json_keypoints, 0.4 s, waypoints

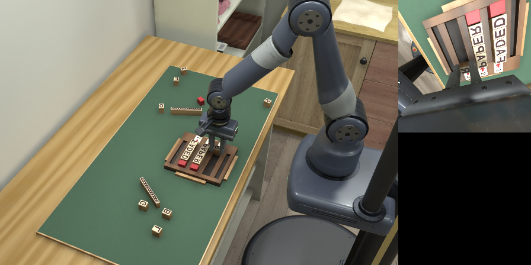R 411 74 57, 0 0 -100, 100 -6 0, 23. Base. Camera 151 1019 1079, 23 -68 -70, -94 -33 1
{"arm": {"points": [411.0, 74.0, 176.6, 389.9, 75.2, 56.5, 432.6, 72.4, 56.6]}, "base": [0.0, 0.0, 0.000]}

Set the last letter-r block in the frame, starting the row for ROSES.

{"arm": {"points": [410.6, 72.4, 165.7, 396.2, 73.2, 45.7, 425.8, 71.3, 45.8]}, "base": [0.0, 0.2, 0.000]}
